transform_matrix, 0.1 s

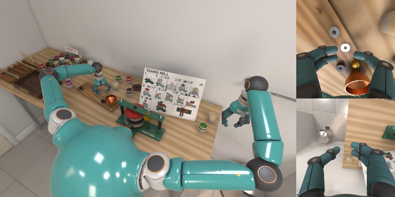R 399 -450 312, 0 0 -100, -15 99 0, 27, tips 0 -23 146, 12 21 146, -12 22 147. L 494 418 46, 1 0 -100, 72 -70 0, 35, tips 0 27 130, 12 -25 130, -12 -26 131. Base. Camera -187 -289 926, 64 30 -71, 45 -89 3
right matrix: -0.989 -0.150 0.003 0.399 -0.150 0.989 -0.004 -0.450 -0.002 -0.004 -1.000 0.312; gripper: 0.027; thumb: 0.000 -0.023 0.146; index: 0.012 0.021 0.146; middle: -0.012 0.022 0.147
left matrix: 0.698 0.716 0.008 0.494 0.716 -0.698 0.005 0.418 0.009 0.002 -1.000 0.046; gripper: 0.035; thumb: 0.000 0.027 0.130; index: 0.012 -0.025 0.130; middle: -0.012 -0.026 0.131
base: 0.000 0.000 0.000

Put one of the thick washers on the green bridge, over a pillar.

left matrix: 0.698 0.716 0.007 0.494 0.716 -0.698 0.004 0.417 0.008 0.002 -1.000 0.029; thumb: 0.000 0.027 0.129; middle: -0.012 -0.025 0.131
